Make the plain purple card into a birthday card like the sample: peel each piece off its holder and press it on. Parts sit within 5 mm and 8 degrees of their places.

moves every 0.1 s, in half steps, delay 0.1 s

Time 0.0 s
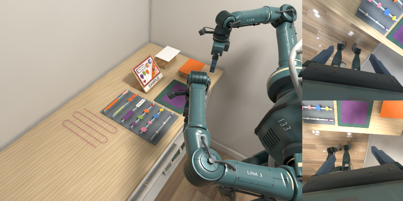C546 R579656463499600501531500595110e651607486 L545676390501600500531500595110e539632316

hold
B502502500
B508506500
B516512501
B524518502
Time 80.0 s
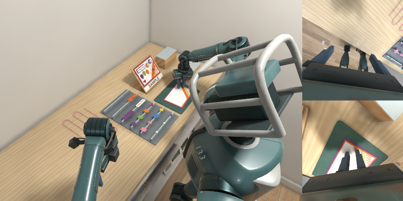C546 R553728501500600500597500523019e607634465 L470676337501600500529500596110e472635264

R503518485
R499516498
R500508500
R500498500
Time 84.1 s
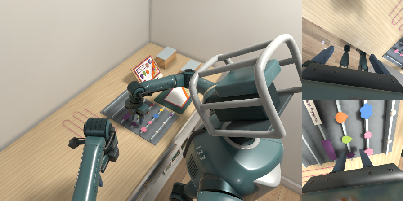C546 R488721427500600500583500444042e554679461 L470676337501600500529500596110e472635264

hold
hold
hold
hold
R497510504
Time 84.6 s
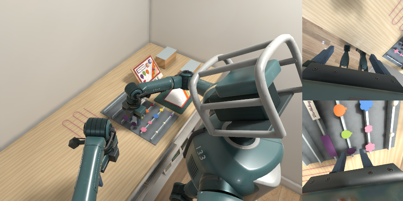C546 R486721425500600500582500442042e551680460 L471676337501600500529500596110e472635264

R496518505
R496520505
R498516501
hold
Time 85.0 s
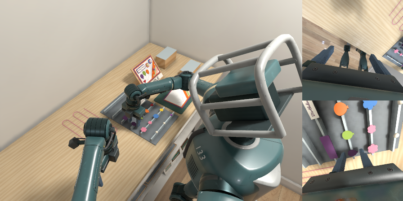C546 R485725426500600500582500442042e552681459 L470676337501600500529500596110e472635264

hold
R500500500
R500500500500500500484
hold
hold
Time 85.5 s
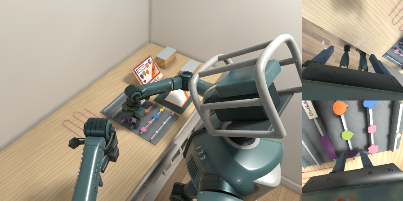C546 R486725426500600500582500442040e552681459 L470676337501600500529500596110e472635264

hold
hold
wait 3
R502496499495500503500
R504492500491500505500
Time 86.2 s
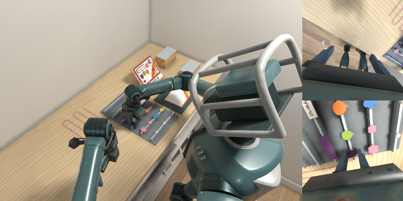C546 R486725426500600500582500442030e552681459 L470676337501600500529500596110e472635264

R517480509493500504500
R531472524498498501500
R554480543
R572492560501498497500
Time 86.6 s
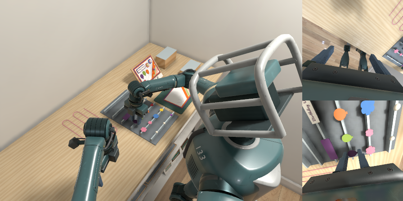C546 R489722428497600496582500443030e557678462 L470676337501600500529500596110e472635264

R584500568501498497500
R586500569502498499500
R584502568502498499500
R584500568501498497500
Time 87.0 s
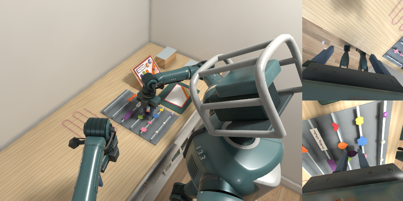C546 R505721442498600498583500444030e577668469 L471676337501600500529500596110e472635264

R584502568501498497500
R584502568502498499500
R584506568502498499500
R584512568
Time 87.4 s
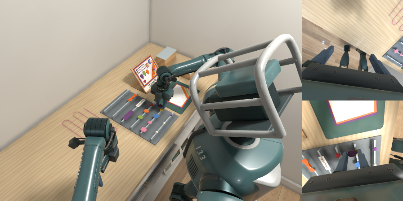C546 R522721457499600499584500446030e595649470 L471676337501600500529500596110e472635264

R577520565502498499500
R568524556
R550524541
R530518525
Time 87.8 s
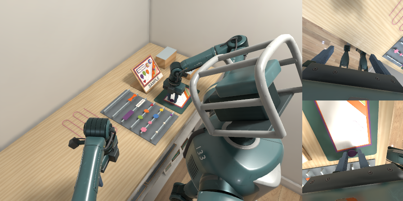C546 R539724470500600500585500447030e604633466 L471676337501600500529500596110e472635264

R513510511
hold
hold
hold
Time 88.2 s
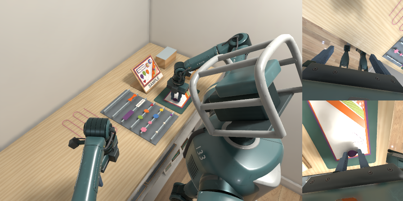C546 R543727473500600500585500447030e605631465 L470676337501600500529500596110e472635264

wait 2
R500508500
R498516501
R498516501
R500510500
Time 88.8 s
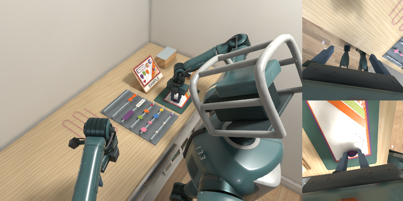C546 R542729473500600500585500447030e605632465 L471676337501600500529500596110e472635264

R501504502
R500502500500500500510
R500502500500500500504
R500500500
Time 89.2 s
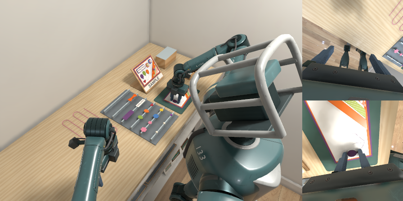C546 R542730474500600500585500447038e604633466 L471676337501600500529500596110e472635264

R500492500
R497486502
R482488512
R469496522
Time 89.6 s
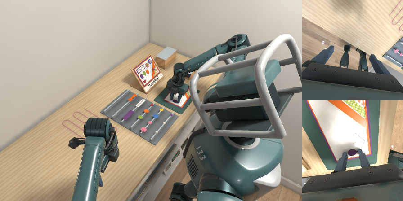C546 R542728474500600500585500447034e604632465 L471676337501600500529500596110e472635264

R475510516
R490518506
R500516500
hold
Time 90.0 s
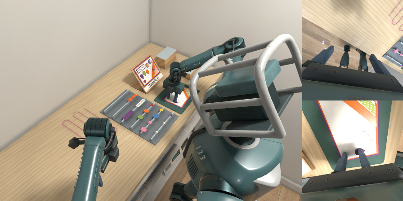C546 R538729476500600500585500447034e602637467 L471676337501600500529500596110e472635264

hold
R502488499
R497466495500500500508
R472454479
